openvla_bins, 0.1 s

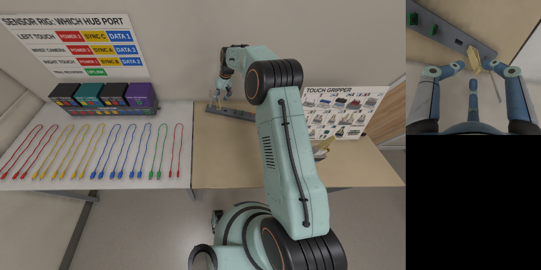R 105 -231 825, -5 46 89, -96 -26 7, 40, tips 0 -27 147, 24 13 147, -25 14 147. Base. Head 0 58. Camera 705, 0 -53 -85

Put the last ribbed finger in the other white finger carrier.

128 132 134 128 128 128 71 128 128 128 128 128 128 128 128 128 128 128 128 128 128
